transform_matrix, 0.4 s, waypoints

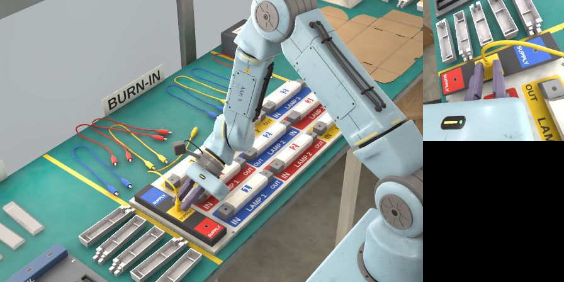R 519 124 850, 14 84 -53, 98 -18 -2, 17. Base. Camera -180 797 1750, 53 -59 -61, -77 -64 -4
matrix: 0.114 0.983 0.143 0.519 0.515 -0.182 0.838 0.124 0.850 -0.022 -0.527 0.850; gripper: 0.017
base: 0.000 0.000 0.000

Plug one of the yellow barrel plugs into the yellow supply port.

matrix: 0.111 0.983 0.143 0.519 0.519 -0.180 0.836 0.119 0.848 -0.019 -0.530 0.855; gripper: 0.021
